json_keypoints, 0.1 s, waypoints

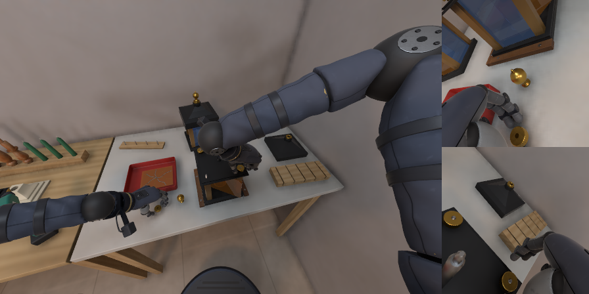R 442 -69 181, 2 0 -100, 51 -86 1, 56, tips 15 24 124, 23 87 127, 3 102 128, -10 40 66, -21 39 59. L 374 244 15, 3 1 -100, -78 63 -1, 34, tips 15 -22 124, 24 -71 125, 6 -71 125, -10 -40 66, -22 -39 60. Base. Head 0 45. Camera 129 -1 590, 71 0 -70, 0 -100 0
{"right": {"points": [439.9, -69.1, 301.3, 422.7, -36.6, 181.0, 461.2, -101.8, 181.7], "thumb": [14.8, 23.7, 124.4], "index": [23.4, 87.2, 126.8], "middle": [3.5, 101.6, 127.8], "ring": [-10.0, 40.3, 65.8], "little": [-21.5, 38.6, 59.3]}, "left": {"points": [370.3, 242.5, 134.8, 352.4, 260.6, 14.5, 394.6, 226.6, 15.3], "thumb": [14.6, -22.1, 123.9], "index": [23.5, -71.2, 125.0], "middle": [6.2, -71.5, 125.0], "ring": [-9.6, -40.1, 65.6], "little": [-21.6, -39.1, 59.7]}, "base": [0.0, 0.0, 0.000], "head": [0.001, 0.782]}

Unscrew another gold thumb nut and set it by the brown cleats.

{"right": {"points": [446.6, -68.0, 296.6, 441.8, -34.3, 176.6, 450.8, -101.5, 176.6], "thumb": [14.7, 30.2, 124.4], "index": [24.5, 83.5, 126.4], "middle": [5.6, 100.6, 124.8], "ring": [-10.0, 40.2, 65.4], "little": [-21.1, 38.7, 58.8]}, "left": {"points": [371.9, 242.6, 134.8, 353.3, 260.9, 14.4, 396.3, 226.3, 15.2], "thumb": [14.5, -22.1, 123.9], "index": [23.5, -71.1, 125.1], "middle": [6.1, -70.5, 125.0], "ring": [-9.6, -40.1, 65.3], "little": [-21.5, -39.1, 59.8]}, "base": [-0.2, 0.0, 0.001], "head": [0.008, 0.793]}
